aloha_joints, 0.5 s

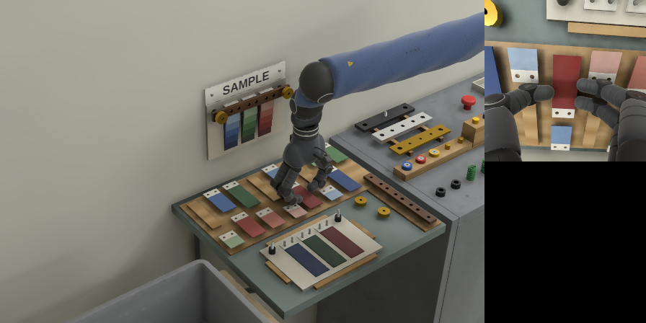R joints 131 27 -123 103 -70 33 78, 753 -134 15, 0 0 -100, 12 99 0, 32, tips 0 -28 158, 15 26 160, -15 26 159. Torso joints 430. Base. Camera -318 1038 1225, 61 -55 -57, -67 -74 0
[2.295, 0.467, -2.140, 1.800, -1.230, 0.570, 1.362, 0.21, 0.000, -0.028, 0.158, 0.015, 0.026, 0.160, -0.015, 0.026, 0.159, 0.430, 0.000, 0.000, 0.000]

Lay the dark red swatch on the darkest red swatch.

[2.359, 0.473, -2.108, 1.846, -1.258, 0.622, 1.398, 0.11, 0.000, -0.026, 0.157, 0.015, 0.023, 0.159, -0.015, 0.025, 0.159, 0.429, 0.000, 0.000, 0.000]
